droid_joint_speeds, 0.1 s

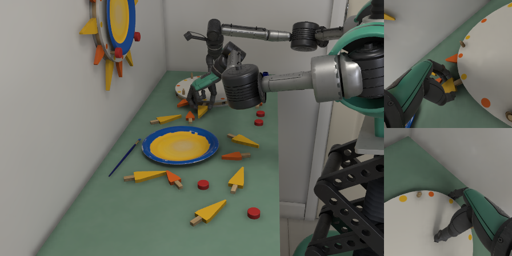R joints 81 24 -59 55 36 -99 92, 674 -267 35, -6 18 -98, 30 -94 -19, 96, tips 16 -12 123, 24 106 124, 6 106 125, -10 40 66, -21 39 60. L joints 87 11 -86 80 39 -90 90, 596 -20 23, -1 2 -100, -93 -37 0, 32, tips 14 -23 124, 24 -70 126, 6 -69 125, -11 -43 56, -22 -42 51. Torso joints 191. Base. Camera 18 1131 603, 42 -78 -46, -89 -46 -3

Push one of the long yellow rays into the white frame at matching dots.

[-0.03, 0.00, 0.01, 0.10, 0.00, -0.05, 0.06, 0.00, 0.000, 0.000, 0.000, 0.000, 0.000, 0.000, 0.000, 0.000, 0.000, 0.000, 0.000, 0.000, 0.000, 0.000, 0.000, -0.01, -0.08, 0.00, -0.08, -0.02, 0.00, 0.00, 0.83, 0.000, -0.010, -0.005, 0.000, 0.000, 0.000, 0.000, 0.000, 0.000, 0.000, 0.000, 0.000, 0.000, 0.000, 0.000, 0.000, 0.000, 0.000, 0.00]
